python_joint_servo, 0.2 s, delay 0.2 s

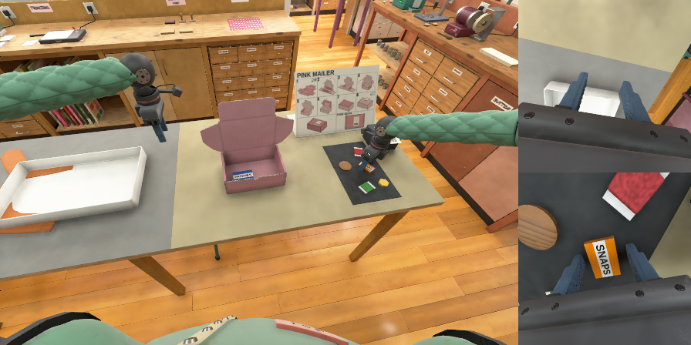R joints 88 51 -123 84 92 -55 -7, 807 -447 14, 0 1 -100, 64 -77 -1, 63. L joints 84 62 -91 111 87 -86 -28, 708 352 256, -4 -1 -100, -97 -22 4, 50. Torso joints 817. Base. Head 2 50. Camera 141 3 751, 64 3 -77, 4 -100 0
right.servo_j([1.529, 0.891, -2.141, 1.473, 1.610, -0.959, -0.122])
right.gripper.move(0.063)
left.servo_j([1.466, 1.090, -1.587, 1.943, 1.513, -1.501, -0.489])
left.gripper.move(0.050)
torso.move(0.817)
base.move(0.000, 0.000, 0.000)
head.move(0.039, 0.873)

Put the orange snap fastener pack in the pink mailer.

right.servo_j([1.529, 0.890, -2.141, 1.473, 1.610, -0.960, -0.122])
right.gripper.move(0.058)
